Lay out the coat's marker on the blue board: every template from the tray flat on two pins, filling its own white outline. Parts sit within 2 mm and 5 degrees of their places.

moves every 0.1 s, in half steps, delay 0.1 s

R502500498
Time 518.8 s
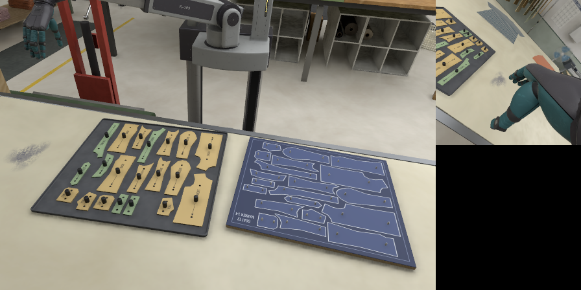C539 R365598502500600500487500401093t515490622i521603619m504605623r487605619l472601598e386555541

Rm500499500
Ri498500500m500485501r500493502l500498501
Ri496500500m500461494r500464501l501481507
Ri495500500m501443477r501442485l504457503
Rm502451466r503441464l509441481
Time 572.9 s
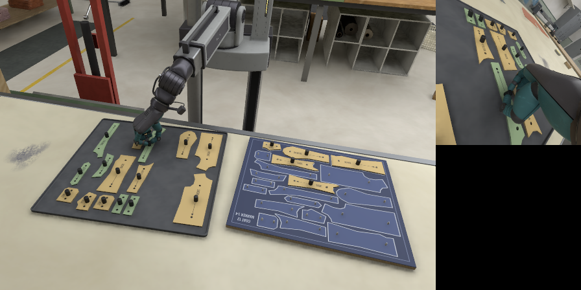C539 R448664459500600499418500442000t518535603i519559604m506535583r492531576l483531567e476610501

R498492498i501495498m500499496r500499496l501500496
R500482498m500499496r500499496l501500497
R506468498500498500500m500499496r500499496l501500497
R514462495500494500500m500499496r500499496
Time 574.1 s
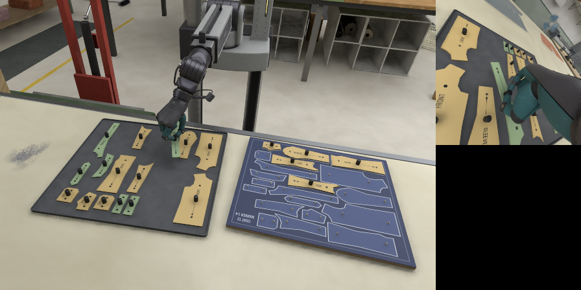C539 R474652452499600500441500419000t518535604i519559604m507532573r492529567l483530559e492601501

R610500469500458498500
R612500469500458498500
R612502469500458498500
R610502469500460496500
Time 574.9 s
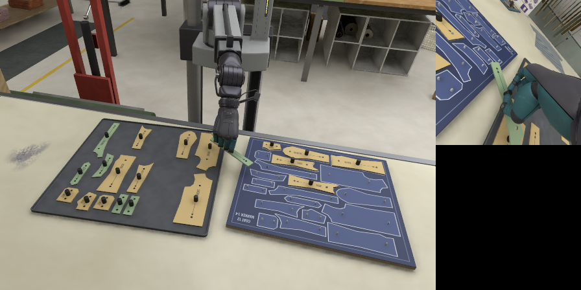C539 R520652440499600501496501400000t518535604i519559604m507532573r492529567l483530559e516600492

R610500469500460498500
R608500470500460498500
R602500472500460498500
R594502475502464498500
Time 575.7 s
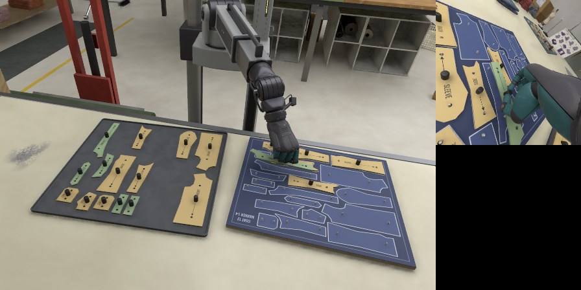C539 R560653430499600501545501411000t518535604i519559604m507532573r492529567l483530559e539602476

R512522495
R504516498
hold
hold
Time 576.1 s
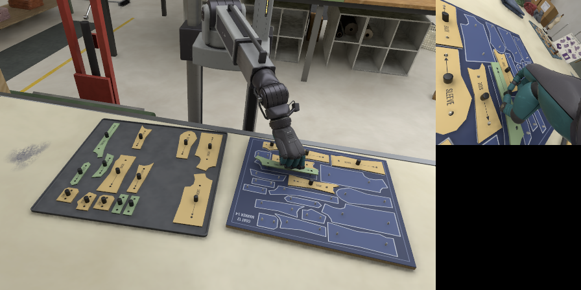C539 R564657428499600501549501413000t518535604i519559604m507532573r492529567l483530559e541605474

hold
R498504498502500500500
R498508498
R498512498502500500500
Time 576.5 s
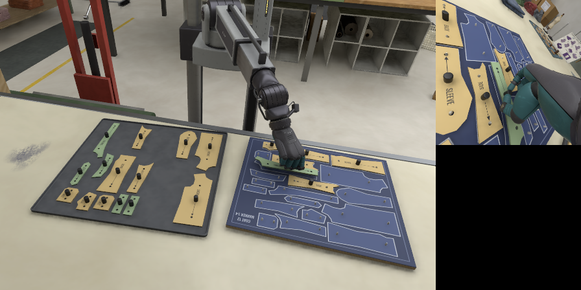C539 R564658428499600502549502413000t518535604i519559604m507532573r492529567l483530559e541606474

R498514500
R498512500
R498508500
hold
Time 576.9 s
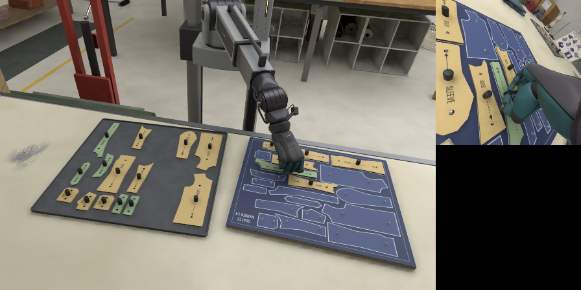C539 R564661428499600502549502413000t518535604i519559604m507532573r492529567l483530559e541608474

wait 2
R498500498t500501499i501498499
Rt500500499i500499500r500500501
Rt500499500i500501500r500500501
Rt500499500r500500499
R498498500t500499500i500501500r500500499
R498494500t500498500i500501500
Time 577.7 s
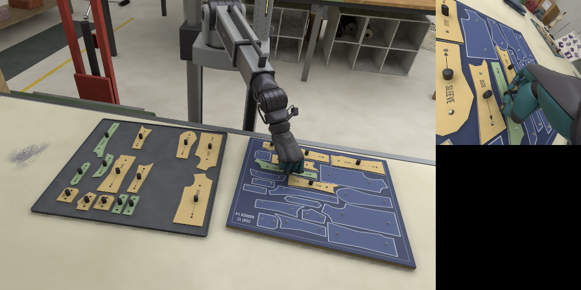C539 R564661428499600502549502413000t518534604i519560605m507532573r492529567l483530559e541608473

R496484500t500494500i499505501m500500501r499500500
R490472501t500493502i499507501m500501507r500500503l499501504
R476470506500498500500t500497500i499505500m500502509r500502505l500500505
R459482511m500503509r500502506l500500506
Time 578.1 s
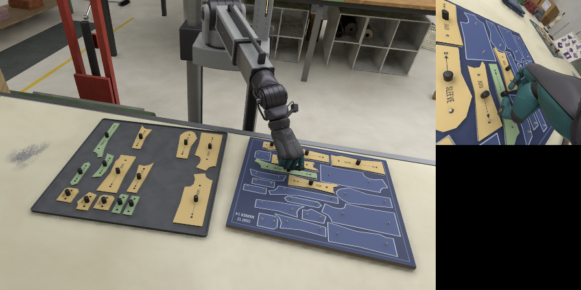C539 R563657429499600502550502413006t518528605i518566606m507533577r492529569l482531561e540606474

R437496517500496500500m500503507r499502505l500501507
R420500524500494500500m500501503
R404500529500492500500m500501503r500501503l500502504
R394500532500492500500r500500502l500501502
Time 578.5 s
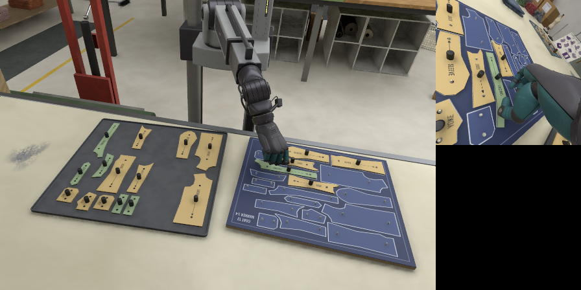C539 R549656433499600501553502415008t518529604i518567605m507536585r491531576l482531568e530604477

R390500533500492500500l500501502
R388500535502494500500l500500502
R390500533502494500500
R390500533500492500500
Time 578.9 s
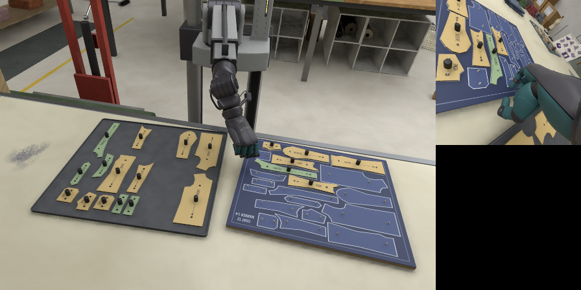C539 R527656440500600501557501418008t518529604i518567605m507536587r491531578l482532570e510604484

R388500533500492500500
R388500535500492500500
R390500533502492500500
R390500533502492502500
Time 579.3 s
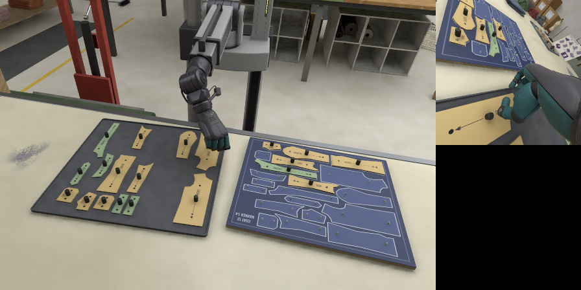C539 R504656447500600500562500421008t518529604i518567605m507536587r491531578l482532570e490604490

R390500533500492502500
R390500533500492500500
R390502533500492500500
R388502533502494502500
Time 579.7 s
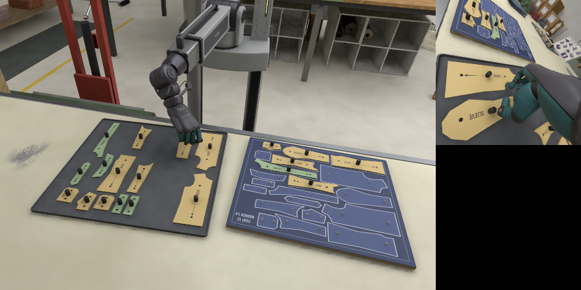C539 R481656455501600500566499425008t518529604i518567605m507536587r491531578l482532570e471604496

R388500533502494502500
R390500531500492500500
R394500530500492500500
R400502530502492502500
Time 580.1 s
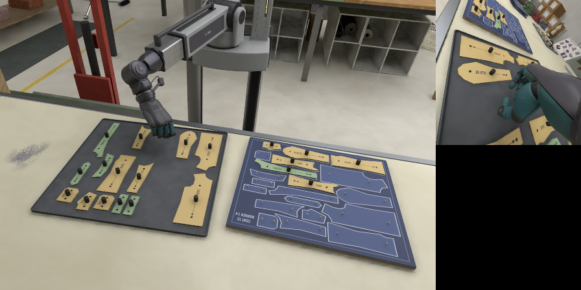C539 R458656462501600499570499429008t518529604i518567605m507536587r491531578l482532570e451604500

R414504525502494502500
R429510519
R449514514502498500500
R469514508
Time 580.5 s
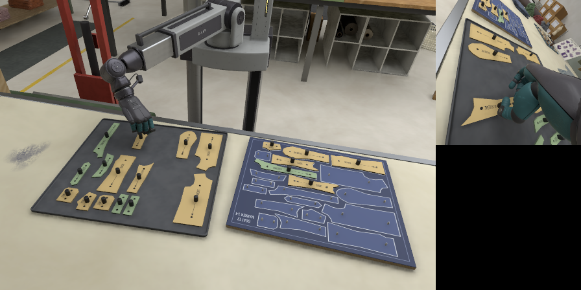C539 R442657467500600499573499431008t518529604i518567605m507536587r491531578l482532570e435605503

R482512503500498502500
R492510501
R496506500
hold
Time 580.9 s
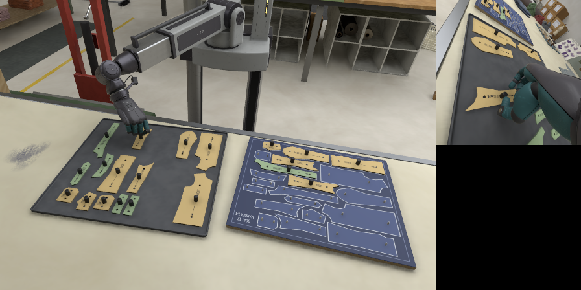C539 R438660468500600499573500432008t518529604i518567605m507536587r491531578l482532570e431607504

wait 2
R502510498t499504500i500497500
R502518498t499505500i500495500
R502520498
R500518498i501495499
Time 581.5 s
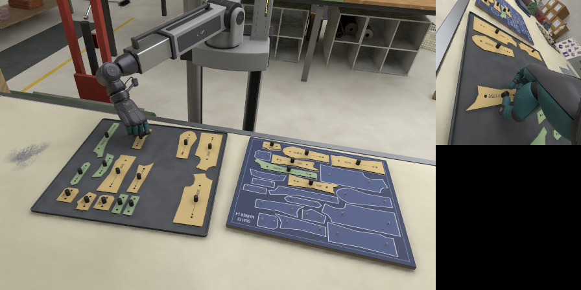C539 R438661468500600499573500432004t517532604i518564605m507536587r491531578l482532570e431609504

Ri501495499
Rt501502500i501495499
R500500500t500503499i500498499
Rt500501498i500498498m500500499r500500499
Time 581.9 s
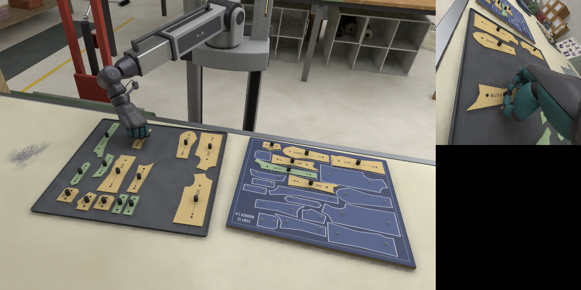C539 R438664468500600499573500432000t517534605i519559605m507536587r491531578l482532570e431611504

Rt501502497i501496497m500498496r500499496l501500497
Rt501502498l502499496
Rt501503499i501496498m500498496r500499496
R500498498t499503499m500498496r500499496l501499496
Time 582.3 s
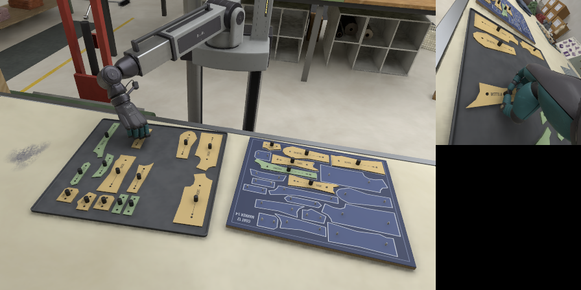C539 R438664468500600499573500432000t518535603i519558603m507534583r491531575l483531567e431611504

R500492498m500498496r500499496l501499496
R502482498m500499496r500499496l501499496
R504470496500502500500m500499496r500499496l501500497
R511460491500504500500m500499496r500499496
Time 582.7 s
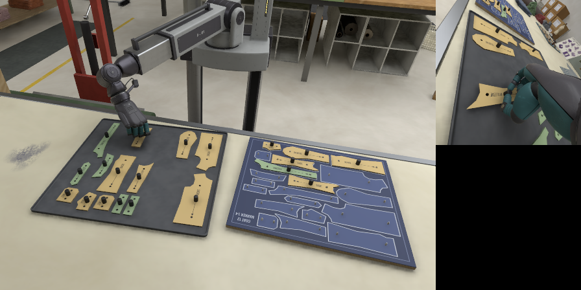C539 R439661468500600499573500432000t518536604i519559604m507532578r492529571l483530562e431609504

R525462482502510500500m500500497r500499496l500501498
R540468473502516500500
R555478462500524500500m500501498r500500497
R570484450500530500500
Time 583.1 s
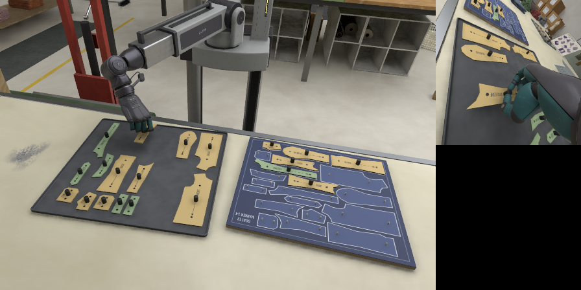C539 R445654464499600500567501426000t518536604i519559604m507532575r492528568l483531559e436603502

R580490444500536500500
R586496441498538500500
R590500439498538500500
R588500439498538500500m500500499r500501498
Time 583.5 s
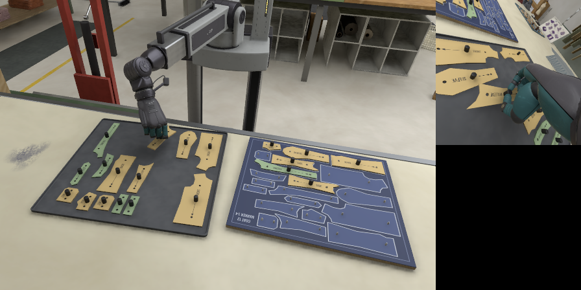C539 R462652452499600501546501411000t518536604i519559604m507533573r492529567l483531559e454601498

R588500439498538500500
R590500439498540500500
R590500439500540500500
R588500439500538500500
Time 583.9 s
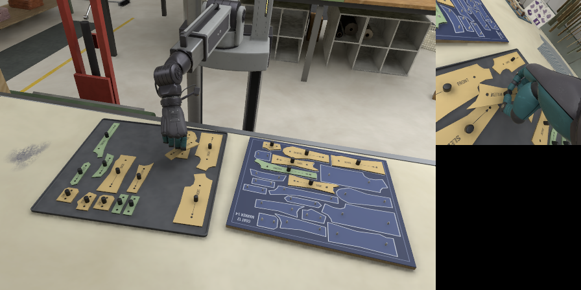C539 R480652440500600501520501402000t517536604i519559604m507533572r492529566l483531559e475601491

R589500437498538500500
R588502439498538500500
R590502439498538500500
R588500439500538500500
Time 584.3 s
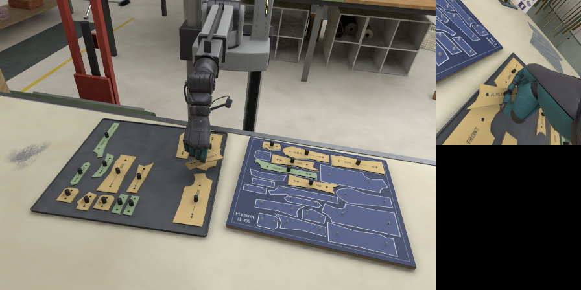C539 R498652427500600501492501400000t517536604i519559604m507533572r492529566l483531559e496601481

R588500439500538500500
R586500439500538500500
R588500439498540500500
R588500441498538500500
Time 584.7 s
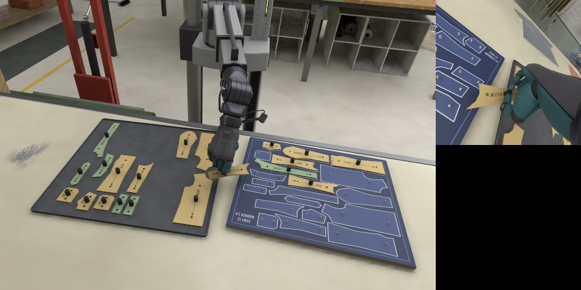C539 R517652415500600502465502406000t517536604i519559604m507533572r492529566l483531559e517601468

R588500441500538500500
R586500441500538500500
R580500442500536498500
R572500448500532498500
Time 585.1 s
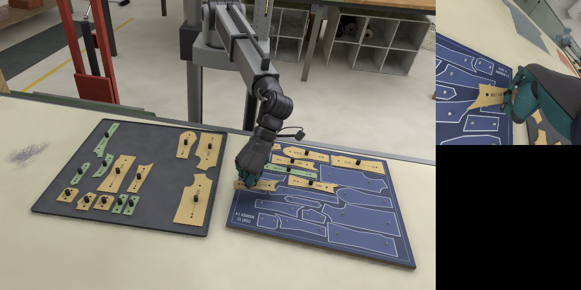C539 R535652403501600501441501419000t517536604i519559604m507533572r492529566l483531559e540601452

R561504457500526500500
R548510466500520500500
R530520478500514500500
R519524486500510500500
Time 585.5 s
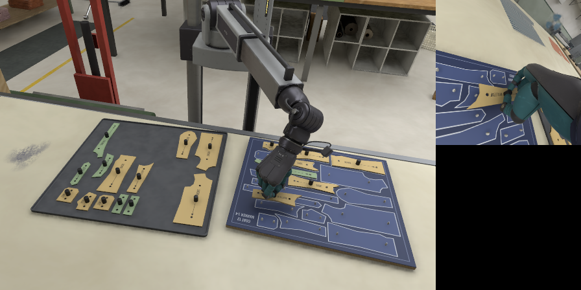C539 R547654394501600501428502431000t517536604i519559604m507533572r492529566l483531559e555602440

R508522493
R502514498
R500506498
hold
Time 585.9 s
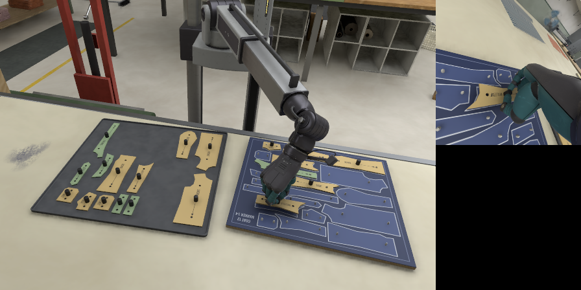C539 R549658393501600501425502433000t517536604i519559604m507533572r492529566l483531559e559606437

hold
hold
R498502500498500500500
R496506502498498500500
R496512502
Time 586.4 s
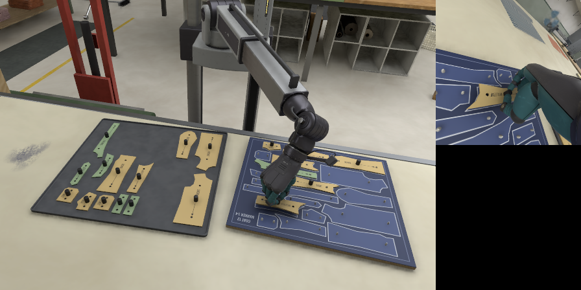C539 R549658393501600501426501433000t517536604i519559604m507533572r492529566l483531559e559606437

R498514500
R500512498
R498508500
hold
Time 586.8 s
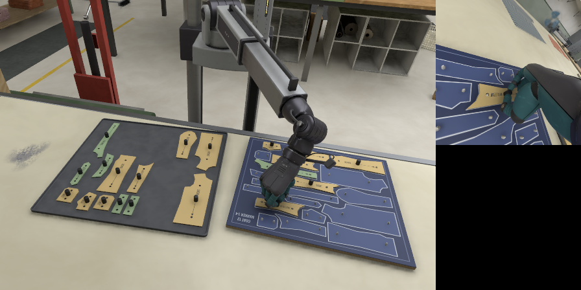C539 R549661393501600500426501433000t517536604i519559604m507533572r492529566l483531559e559609438

hold
hold
Rt500501499i500498499
R500502500t501500500i500500501r500500501l499500500
Rt500499500i500501500r500500501l499500500
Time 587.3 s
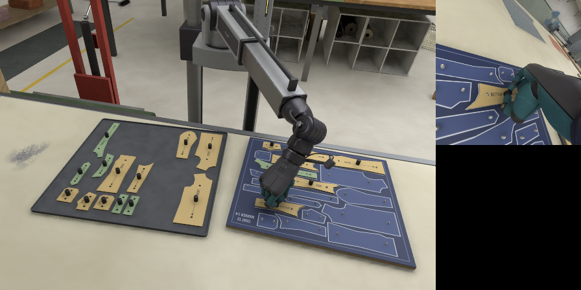C539 R549661393501600500426501433000t518536604i519560604m507533572r492529566l483531559e558609438

R498500500r500500499l501500500
R498496498t500498500i500500499r500500499l501500500
R498492498t500498500i500501500
R494484500t499494500i499505500m500500501r500500501l500500501
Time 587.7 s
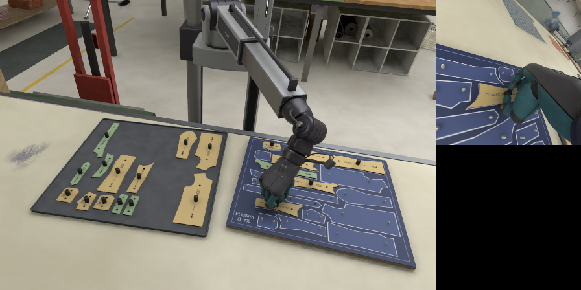C539 R549661393501600500426501433000t518534604i519561604m507533572r492529567l483531558e559609438

R488472503500498498500t500494500i499506501m500501507r500500503l500500502
R476472506500492498500t500496500m500502510r499501505l500499506
R459482511500486500500m499503510r499501506l500500505
R437494519500480500500m499502507r499502505
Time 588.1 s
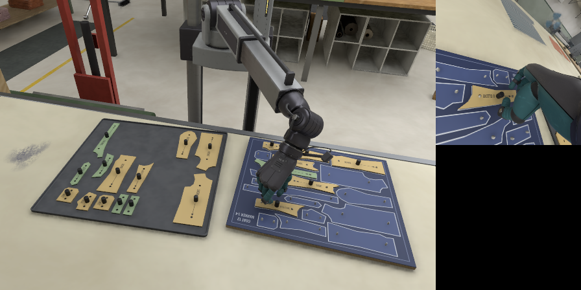C539 R546656394502600500429501430007t517528604i518567605m507534580r492530571l482530562e556605439

R416500525500474500500m500501503r500501503l500501502
R398500528500468500500m500501502r500501503l500501502
R388500531500464500500m500501502r500500503l500502506
R384498533500462500500r500500503
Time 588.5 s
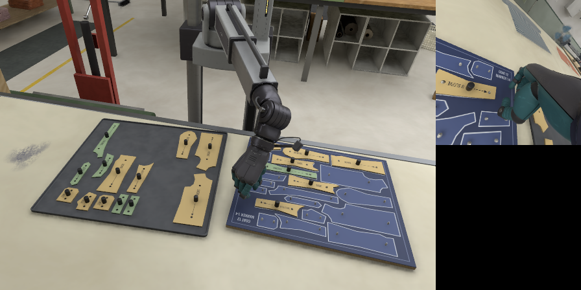C539 R528656399501600501444501417008t518528604i518567605m506536585r491531576l482531566e538605447

R384498533500462500500l500501504
R382500533500462500500
R384500533500464500500
R382500533500464500500
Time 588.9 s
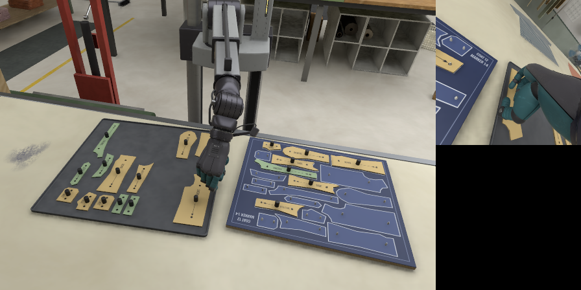C539 R504656406500600501469501405008t518528604i518567605m506536587r491531579l482532570e512604457

R382500533498462500500
R382500533500462500500
R382500533500462500500
R384500531500462500500
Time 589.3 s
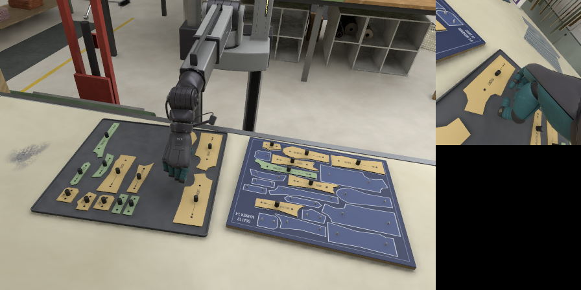C539 R480656413500600501495501400008t517528604i518567605m506536587r491531579l482532570e485604464

R384502531500462500500
R384502533500462500500
R382500533500462500500
R384500533500462500500
